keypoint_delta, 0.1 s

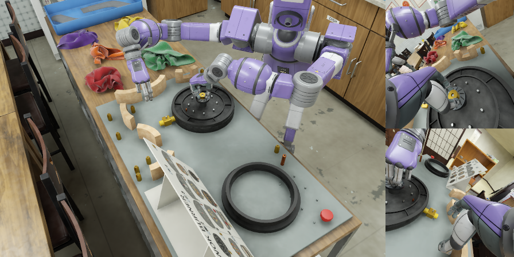R -224 824 989, 0 100 0, 33 0 -94, 68, tips 15 5 124, 24 88 126, 6 88 125, -10 40 66. L 0 865 1001, 1 100 -2, 79 -1 -62, 15, tips 25 -33 123, 21 -69 126, 6 -57 124, -10 -41 57. Base. Camera 967, -3 73 69, 100 4 0

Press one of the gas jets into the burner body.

R501500501498499505501499496t500501500i500500500m500500500r500500499 L501500501492501514510500488t488475489i500521493m500504497r500500499 B500500500
